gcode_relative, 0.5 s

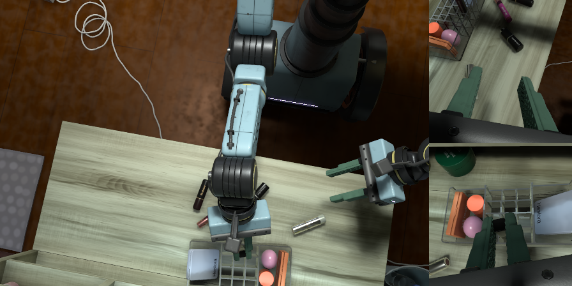R 643 -149 872, 66 22 -72, 31 -95 0, 13. L 479 11 892, 34 -65 -68, -94 -21 -27, 43. Camera 552 -218 1751, -13 -3 -99, -18 98 0

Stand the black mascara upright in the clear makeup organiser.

T1 G91 G1 X0.2 Y0.1 Z-19.7 A0.0 B0.0 C0.0 S9.6
